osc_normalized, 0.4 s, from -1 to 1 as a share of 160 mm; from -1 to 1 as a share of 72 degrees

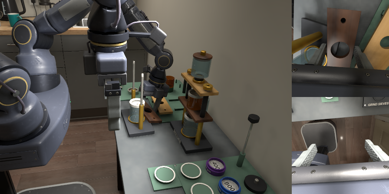R 303 -321 272, 0 0 -100, 0 -100 0, 110. L 478 53 23, -24 -1 -97, 95 22 -24, 62. Base. Camera 276 -710 503, 22 86 -47, 97 -22 4

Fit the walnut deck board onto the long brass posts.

[0.000, 0.000, 0.000, 0.000, 0.000, 0.000, -1.00, -0.002, 0.002, 0.001, 0.001, 0.002, 0.000, 0.60, 0.000, 0.000, 0.000]
